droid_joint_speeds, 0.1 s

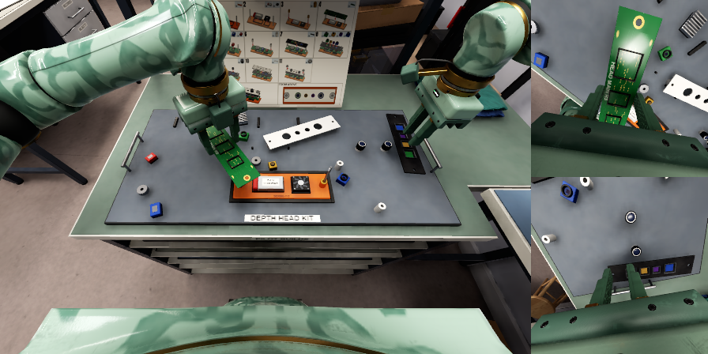R joints 115 62 -106 104 -116 101 -80, 496 -333 112, 0 1 -100, 100 -1 0, 25. L joints 92 27 -74 108 132 -131 -20, 463 92 125, 1 1 -100, 56 -83 0, 51. Torso joints 253. Base. Head 0 58. Camera 171 0 453, 53 0 -85, 0 -100 0

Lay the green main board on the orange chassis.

[0.00, 0.00, 0.00, 0.00, 0.00, 0.00, 0.00, 0.77, 0.17, -0.24, -0.22, -0.05, -0.08, 0.30, 0.81, 0.63, 0.000, 0.000, 0.000, 0.00, 0.00, 0.00]
